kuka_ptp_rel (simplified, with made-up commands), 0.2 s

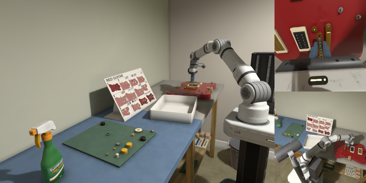R joints 128 49 61 4 67 -49, -356 -562 115, 2 -8 -100, 98 17 0, 15. Torso joints 513. Base. Camera 1204 181 501, -71 -65 -26, -66 75 -5

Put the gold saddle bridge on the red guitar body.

PTP_REL {A1 0.79, A2 1.80, A3 -2.08, A4 0.03, A5 0.33, A6 -0.79}
GRIP(9.3)
